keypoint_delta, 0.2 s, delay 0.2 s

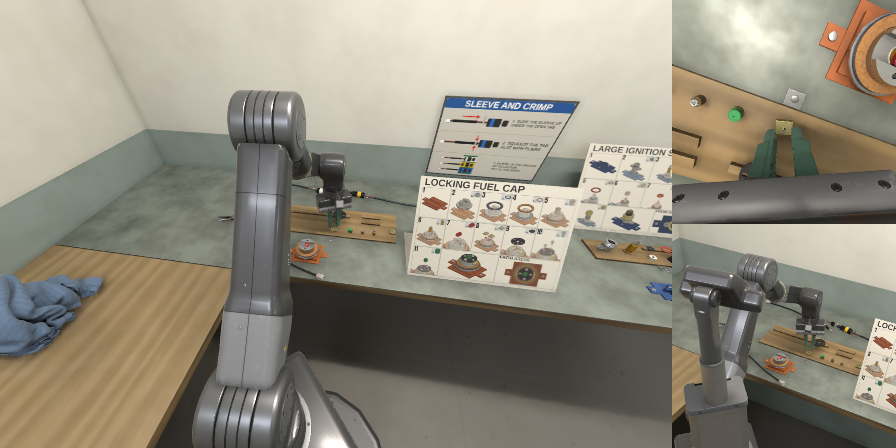R -8 597 673, 0 100 0, -96 0 -28, 16. Camera 643, 0 67 74, 100 0 0

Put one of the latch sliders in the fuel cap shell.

R500506501501499499501499499
